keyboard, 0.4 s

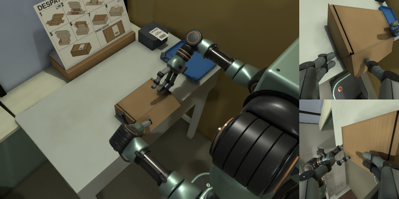R 56 793 657, -59 56 -58, 39 83 41, 66, tips 0 -42 145, 12 41 147, -12 41 146. L -26 877 521, 14 77 63, 88 -39 28, 69, tips 0 45 145, 12 -41 146, -12 -41 146. Base. Camera 926, 2 80 60, 100 -3 0

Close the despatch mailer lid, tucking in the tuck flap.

R> a36 f11 s10 k5 j3 x1 L> a3 r2 w1 i7 e6 j13 x17 thumb 0 -2 0
